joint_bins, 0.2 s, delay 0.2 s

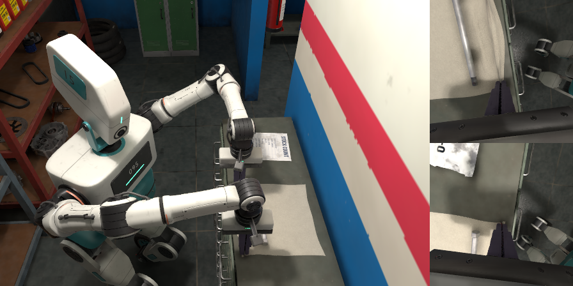R joints 124 2 -124 49 -44 91 -79, 560 -66 13, 1 1 -100, -90 -44 -1, 2. L joints 126 29 -106 89 -59 93 -7, 458 136 13, 1 0 -100, -90 -44 -1, 2. Torso joints 229. Base. Camera 694 -540 914, -31 65 -70, 90 43 0

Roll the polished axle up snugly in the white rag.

130 127 129 126 128 131 127 1 130 128 130 127 130 131 128 0 128 128 128 128
